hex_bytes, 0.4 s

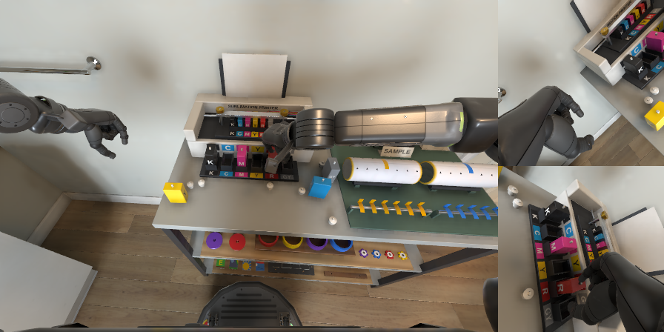R 84 442 397, 20 96 20, -65 -2 76, 23, tips 15 20 124, 15 73 126, 6 43 74, -10 40 66, -22 39 59. L -341 374 363, 1 100 0, -27 0 -96, 21, tips 15 -22 124, 15 -72 126, 7 -44 74, -10 -40 66, -21 -39 59. Base. Head 0 50. Camera 566, 0 78 62, 100 0 0

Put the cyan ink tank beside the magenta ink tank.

6FC5EB8418958F6B78C45800800800800800800800800800800800800800800800800800800800800800C8F800800800800800800800800800800800800800800800800800800800800
